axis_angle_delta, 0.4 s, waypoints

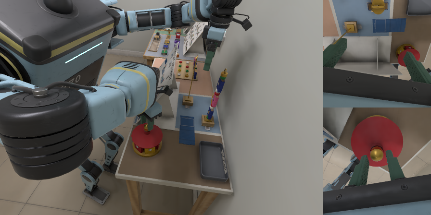R 387 -12 138, 0 1 -100, 89 -46 0, 34. L 541 216 335, 0 0 -100, 0 -100 0, 110. Base. Camera 571 -389 614, -24 69 -68, 93 37 5

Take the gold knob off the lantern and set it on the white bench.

right position: 0.0 0.0 0.1; rotation: 0.04 -0.09 -1.00 1.0; gripper: 4.2
left position: 0.0 0.0 0.0
